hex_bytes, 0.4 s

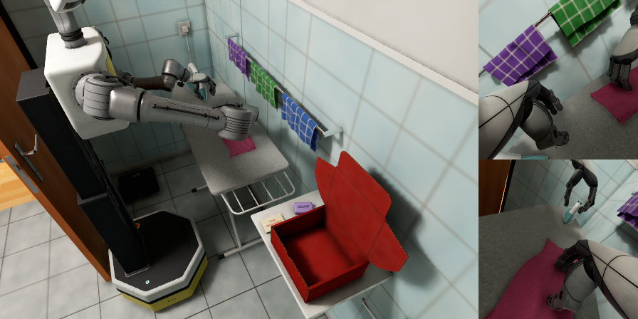R -68 958 1165, -4 100 8, -38 -9 92, 55, tips 13 16 134, 25 87 135, 7 86 135, -11 87 131. L -214 852 1356, 19 98 8, -90 20 -38, 43, tips 14 -21 134, 25 -81 135, 7 -80 135, -11 -81 131. Base. Camera 999, -4 70 71, 100 6 0

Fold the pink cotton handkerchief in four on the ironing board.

82A7FC83F800800800786800800800800800800800800800800800800800800800800800800963800800800800800800800800800800800800800800800
